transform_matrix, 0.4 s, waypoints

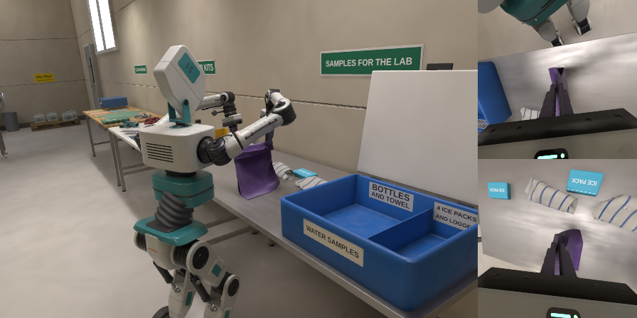R 529 -158 248, 9 24 -97, -33 -91 -26, 9. L 359 -80 248, -8 -22 -97, 34 91 -24, 8. Base. Camera -962 -1156 687, 75 60 -28, 61 -79 -7
right matrix: 0.938 -0.333 0.093 0.529 -0.345 -0.907 0.242 -0.158 0.004 -0.260 -0.966 0.248; gripper: 0.009
left matrix: -0.938 0.338 -0.081 0.359 0.348 0.911 -0.223 -0.080 -0.002 -0.237 -0.972 0.248; gripper: 0.008
base: 0.000 0.000 0.000

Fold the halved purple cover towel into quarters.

right matrix: 0.938 -0.333 0.092 0.520 -0.346 -0.906 0.242 -0.184 0.003 -0.259 -0.966 0.283; gripper: 0.002
left matrix: -0.938 0.331 -0.104 0.349 0.347 0.898 -0.269 -0.105 0.004 -0.288 -0.958 0.282; gripper: 0.005
